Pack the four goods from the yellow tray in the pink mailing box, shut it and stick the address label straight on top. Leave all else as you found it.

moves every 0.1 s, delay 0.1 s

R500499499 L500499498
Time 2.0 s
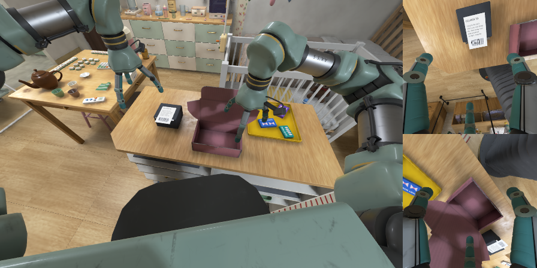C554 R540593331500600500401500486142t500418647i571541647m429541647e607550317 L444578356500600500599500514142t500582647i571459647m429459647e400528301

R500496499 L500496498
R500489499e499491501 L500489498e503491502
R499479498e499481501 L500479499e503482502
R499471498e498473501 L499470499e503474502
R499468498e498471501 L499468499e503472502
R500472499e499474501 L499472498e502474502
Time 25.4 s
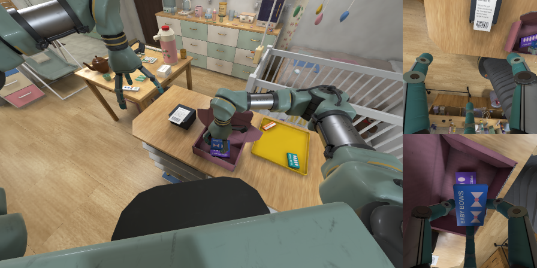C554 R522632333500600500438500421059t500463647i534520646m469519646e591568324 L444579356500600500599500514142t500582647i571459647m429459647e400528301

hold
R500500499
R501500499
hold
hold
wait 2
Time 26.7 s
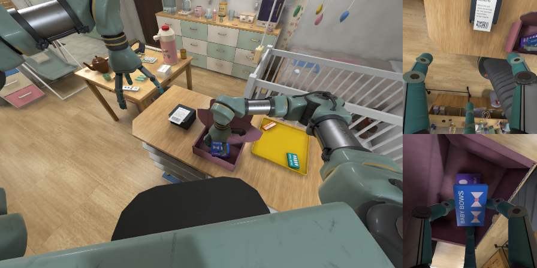C554 R522641335500600500438500421059t500463647i534520646m469519646e591574323 L444579356500600500599500514142t500582647i571459647m429459647e400528301

R500519499
R500515499t500506498i491496498m507496498
R500509498t500502500i497498500m503499500
R500504499t500499500i501500500m499501500
R500500499t500498500i502501500m498501500
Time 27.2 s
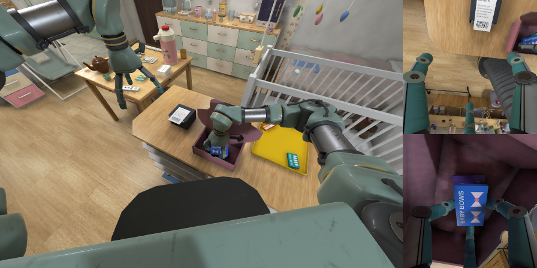C554 R522650335500600500438500421060t500462647i534521646m468519646e590579321 L444579356500600500599500514142t500582647i571459647m429459647e400528301

Rt500497500i503501500m497502500
Rt500496500i504502500m496502500
Rm497502500
Rt500497500i501500500m497501500
Rm498501500
hold
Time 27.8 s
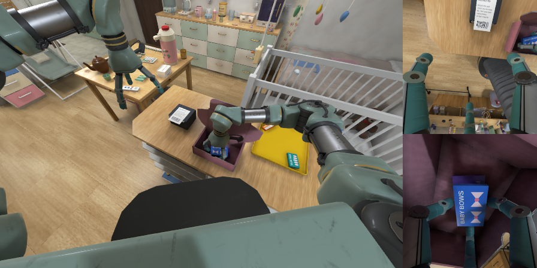C554 R522650335500600500438500421070t500457647i538522646m463522646e590579321 L444579356500600500599500514142t500582647i571459647m429459647e400528301

hold
R500486499
R500472499
R501454499
R504444495
R516440484
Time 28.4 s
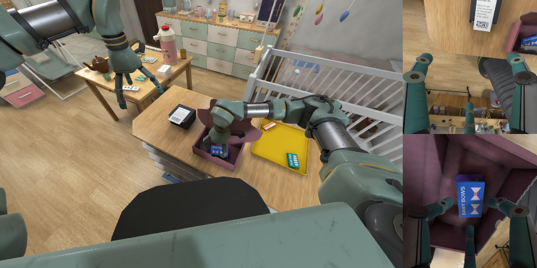C554 R523641335500600500438500421071t500457647i538522646m463522646e591575322 L444579356500600500599500514142t500582647i571459647m429459647e400528301

R531442470
R545449460
R554455457
R563465461499499500500
R570474469499498500500
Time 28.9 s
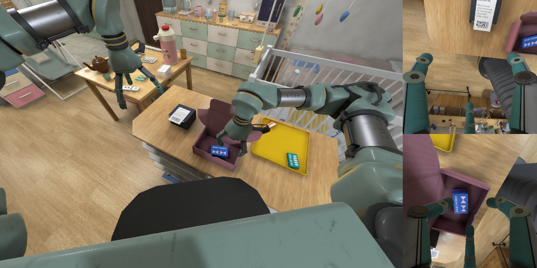C554 R538619322500600501438500421071t500457647i538522646m463522646e605561317 L444579356500600500599500514142t500582647i571459647m429459647e400528301

R576486480499496500500
R579496490500495500500
R581506498500493499500
R580513504500491499500
R579519509500488499500
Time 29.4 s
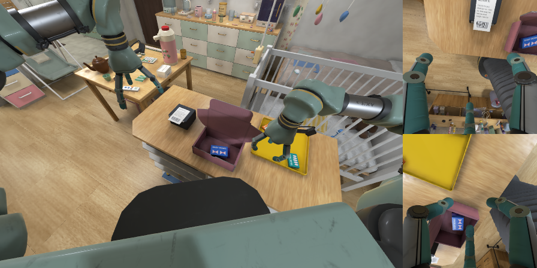C554 R570615316499600500444500417071t500457647i538522646m463522646e632555290 L444579356500600500599500514142t500582647i571459647m429459647e400529302

R576523513500486499500
R574528516500483499500
R571532518500481499500
R567535519501481499500
R560537517501482500500
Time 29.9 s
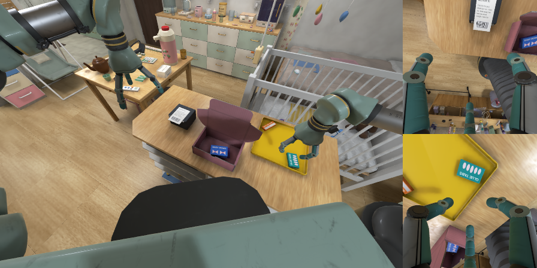C554 R602627323499600499463499407071t500457647i538522646m463522646e642555268 L444579356500600500599500514142t500582647i571459647m429459647e400529302

R542536512501487500500
R524533506
R508522501501497499500
hold
hold
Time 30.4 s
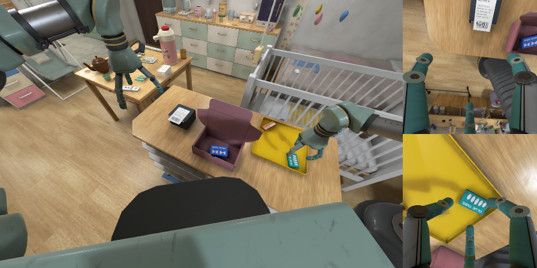C554 R616641326499600500477499403071t500457647i538522646m463522646e643557266 L444579356500600500599500514142t500582647i571459647m429459647e400529302

hold
hold
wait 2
R498498499
hold
hold
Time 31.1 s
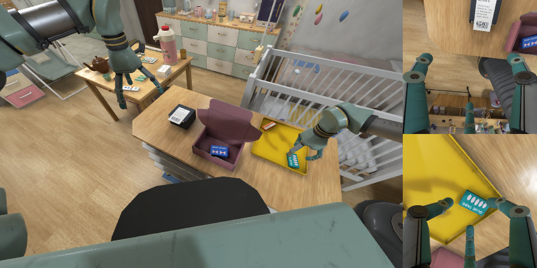C554 R616641326500600500477500403071t500457647i538522646m463522646e643557266 L444579356500600500599500514142t500582647i571459647m429459647e400529302

hold
hold
R500509498
R500519497
R500525496
R500523497
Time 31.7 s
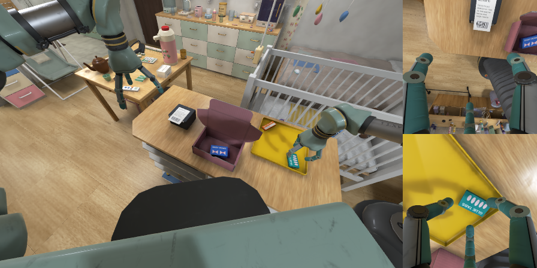C554 R616644326500600500477500403071t500457647i538522646m463522646e643557267 L444579356500600500599500514142t500582647i571459647m429459647e400529302

R500520498
R499518498
R499512498
hold
hold
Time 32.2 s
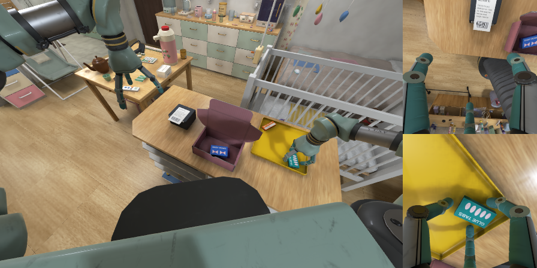C554 R616653326500600500477500403070t500457647i537522646m463522646e642560269 L444579356500600500599500514142t500582647i571459647m429459647e400529302

Rt500504500i497498500m503498500
Rt500512500i490494500m510494500
Rt500512500
Rt500505500i491495500m509495500
Rt500504500i496498500m504498500
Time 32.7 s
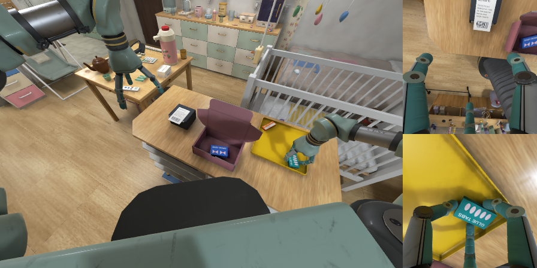C554 R616653326500600500477500403052t500467647i530517646m470517646e642560269 L444579356500600500599500514142t500582647i571459647m429459647e400529302

Ri499499500m501499500
Rt500506498i494497498m506497498
Rt500509497i490494497m510494497
Rt500509497i489494496m511494496
hold
Rt500504499i489496497m511496497
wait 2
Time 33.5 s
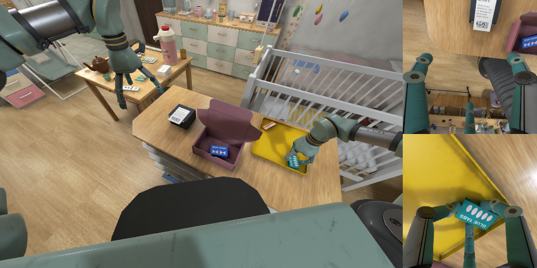C554 R616653326500600500477500403045t500472645i528515645m472515646e642560269 L444579356500600500599500514142t500582647i571459647m429459647e400529302

R499489499m511497497
R499479499i489497497
R498466499500499500500
R494458498500496500500i488497497
R480452495500486500500m512497497
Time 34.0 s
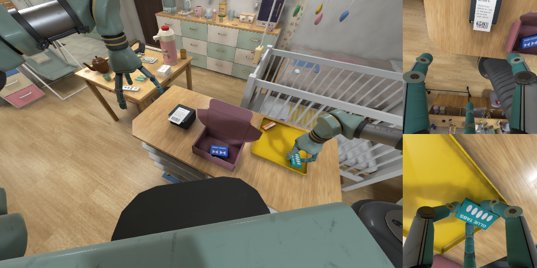C554 R616647325500600500478500402045t500472645i528515646m472515646e642558267 L444579356500600500599500514142t500582647i571459647m429459647e400529301

R465449491500475500500i488497497m512498497
R451450488500465500500
R444452487500460500500
R440457487500457500500
R438461486499456500500t500503499i487497496
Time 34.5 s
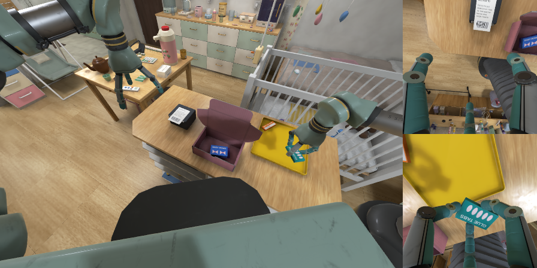C554 R599627322500600500519500402045t500472645i528516646m472516646e643555267 L444579356500600500599500514142t500582647i571459647m429459647e400529302

R436465486499456500500
R434468486499456500500m512497496e479497550
R433473487500457500500i487498496e473493556
R431477488500457500500e466494561
R429485491500458500500i488498497m512498497e457495566
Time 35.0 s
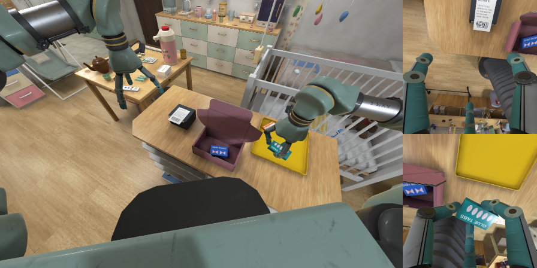C554 R572613317500600500574500433045t500472645i528516646m472516646e636555283 L444579356500600500599500514142t500582647i571459647m429459647e400529302

R427492496499460500500t500502500
R428504505499466501500
R430516513499473501500i487497496m513498496
R436528521500482501500
R443536527500489500500
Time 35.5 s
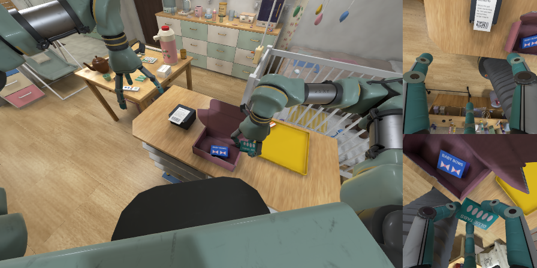C554 R540615320500600499598499481045t500472646i528516646m472516646e610556315 L444579356500600500599500514142t500582647i571459647m429459647e401529301

R450540530i488498496
R456539530501498500500t500501499
R465532525501499501500
R474524518501499501500
R486513511i487498497
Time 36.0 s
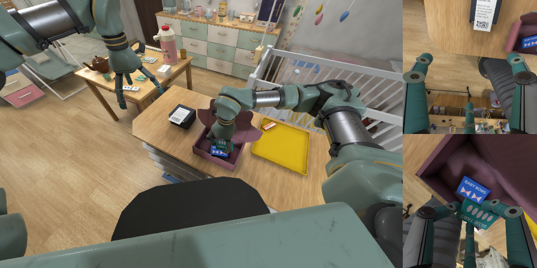C554 R523630331501600499599499486045t500472645i528516646m472516646e594564324 L444579356500600500599500514142t500582647i571459647m429459647e401528301

hold
R499500501m512498497
hold
Ri487498496
Rm513498496
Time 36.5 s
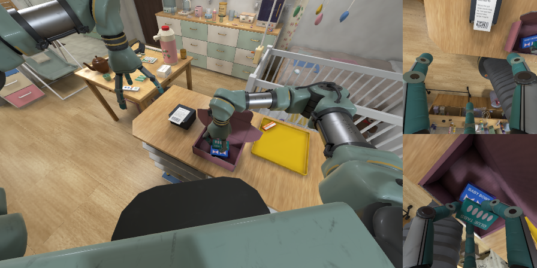C554 R521632333500600499599500486045t500472645i528516646m472516646e590566325 L444579356500600500599500514142t500582647i571459647m429459647e400528301

Rt500501500
hold
R501499498m512498497
Ri488498497
hold
Ri487498496m513498496
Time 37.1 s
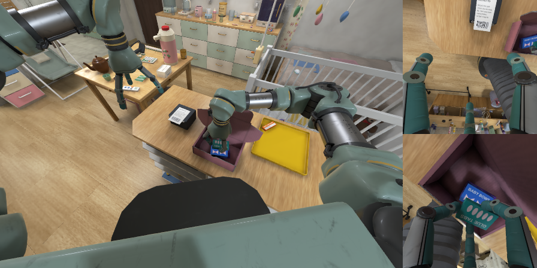C554 R521632333500600500599500486045t500472646i528516646m472516646e590566325 L444579356500600500599500514142t500582647i571459647m429459647e401529301

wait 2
R502507502
R503516505i488498497
R504526505
R502529504
R501525501i487498496
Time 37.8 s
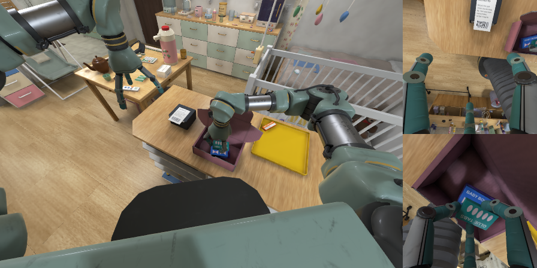C554 R522637334500600499599500486045t500472646i528516646m472516646e590569324 L444579356500600500599500514142t500582647i571459647m429459647e401529301

R500519500
R500514499
R500512498i490498498m509498498
Rt500501500i497499499m503500499
R500503499t500499500i501500500m499500500
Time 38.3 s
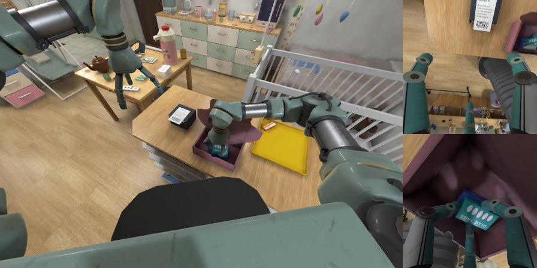C554 R522646335500600499599500486045t500472646i528516646m472516646e590574323 L444579356500600500599500514142t500582647i571459647m429459647e400529301

Rt500498500i502501500m498501500
Rt500496500i503502500m498502500
Rt500495500i504503500m497502500
Rt500493500i505503500m496503500
Rt500494501i503502501m495503501
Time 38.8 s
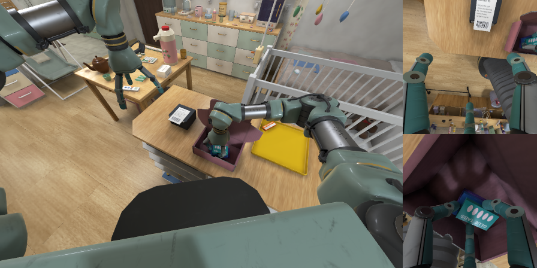C554 R522647335500600500599500486052t500469646i531518646m470518646e590575323 L444579356500600500599500514142t500582647i571459647m429459647e401529301

Ri501500501m495503501
Rm498501501
Rt500499500m501499500
Rm502499500
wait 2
R500487499
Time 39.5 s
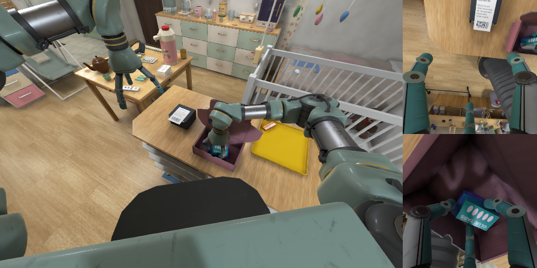C554 R522647335500600500599500486060t500462646i533519647m466519647e590575323 L444579356500600500599500514142t500582647i571459647m429459647e400529301

R501473498t500499500i501501500m499500500
R504455496
R509445491t500499500
R520441481
R531442470
